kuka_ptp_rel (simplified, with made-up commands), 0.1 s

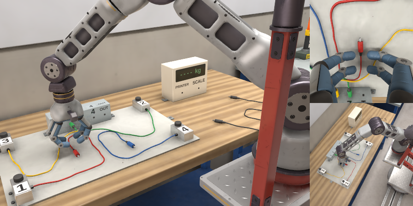R joints -44 44 88 0 48 -45, 723 439 920, 0 0 -100, 0 100 0, 22, tips 18 -19 131, 18 19 131, -18 19 131, -18 -19 131. Torso joints 434. Camera -97 641 1398, 78 -49 -40, -54 -84 -3

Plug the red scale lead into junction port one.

PTP_REL {A1 -0.02, A2 0.46, A3 0.03, A4 0.00, A5 -0.48, A6 0.02}
